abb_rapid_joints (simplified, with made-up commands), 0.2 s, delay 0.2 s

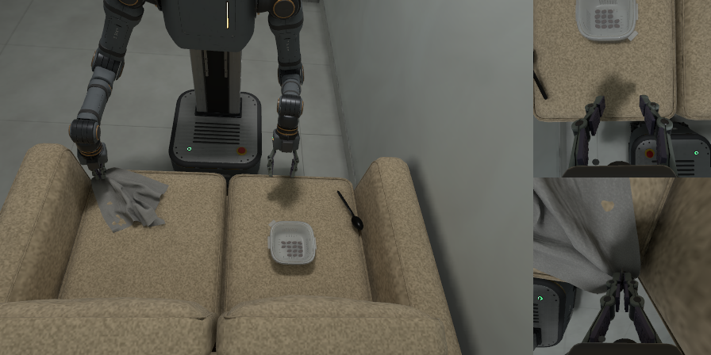R joints 0 27 103 19 -101 -11, 421 -363 29, 0 -14 -99, 26 -96 13, 3. L joints -7 13 128 11 -98 8, 443 244 120, 37 0 -93, 0 -100 0, 58. Torso joints 399. Camera 1029 100 1033, -52 9 -85, 2 100 9
T_ROB_R: MoveAbsJ [-0.5,26.7,102.8,19.1,-101.3,-11.0], v10, fine, tool0;
T_ROB_R: g_MoveTo 3.2;
T_ROB_L: MoveAbsJ [-6.8,13.1,128.0,11.5,-98.3,8.2], v10, fine, tool0;
T_ROB_L: g_MoveTo 58.4;
Set_torso [399.2];

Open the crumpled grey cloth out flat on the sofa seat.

T_ROB_R: MoveAbsJ [-0.3,27.0,103.2,19.4,-102.0,-10.8], v10, fine, tool0;
T_ROB_R: g_MoveTo 30.3;
